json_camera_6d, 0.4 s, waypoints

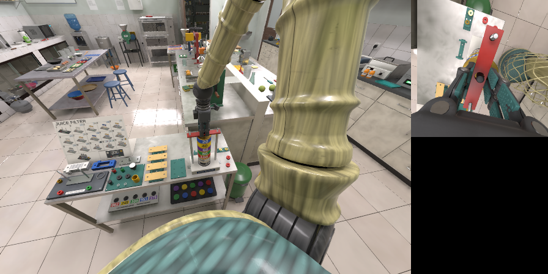R -9 -32 737, 0 73 69, 19 68 -71, 30. Base. Head -41 44. Camera 803, 0 -72 -69
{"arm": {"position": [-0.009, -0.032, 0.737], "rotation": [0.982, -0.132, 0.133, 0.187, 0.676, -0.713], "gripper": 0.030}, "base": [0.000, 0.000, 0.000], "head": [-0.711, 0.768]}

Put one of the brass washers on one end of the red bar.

{"arm": {"position": [-0.009, -0.032, 0.737], "rotation": [0.981, -0.138, 0.138, 0.196, 0.676, -0.711], "gripper": 0.044}, "base": [0.000, 0.000, 0.000], "head": [-0.710, 0.768]}
